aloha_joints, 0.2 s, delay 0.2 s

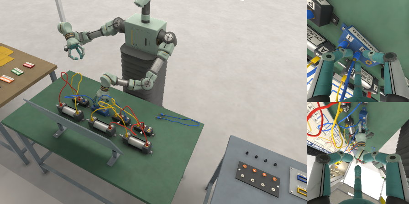R joints 42 56 -5 112 -114 112 30, 463 -279 351, 31 70 -64, -91 41 0, 28, tips 0 -22 133, 19 11 133, -19 11 133. L joints 50 -1 -58 79 62 -108 74, 568 -78 59, 36 -13 -92, -87 31 -38, 34, tips 0 22 143, 21 -11 145, -25 -14 147. Torso joints 439. Base. Camera 1383 710 1234, -64 -28 -71, -45 89 6
[0.875, -0.021, -1.020, 1.376, 1.085, -1.884, 1.292, 0.24, 0.000, 0.022, 0.143, 0.021, -0.011, 0.145, -0.025, -0.014, 0.147, 0.730, 0.970, -0.082, 1.953, -1.998, 1.963, 0.524, 0.20, 0.000, -0.022, 0.133, 0.019, 0.011, 0.133, -0.019, 0.011, 0.133, 0.439, 0.000, 0.000, 0.000]

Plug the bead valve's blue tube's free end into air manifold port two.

[0.872, -0.018, -1.019, 1.397, 1.101, -1.910, 1.311, 0.40, 0.000, 0.046, 0.149, 0.030, -0.018, 0.148, -0.025, -0.015, 0.146, 0.732, 0.970, -0.084, 1.950, -1.998, 1.963, 0.523, 0.20, 0.000, -0.022, 0.133, 0.019, 0.010, 0.133, -0.019, 0.011, 0.133, 0.439, 0.000, 0.000, 0.000]
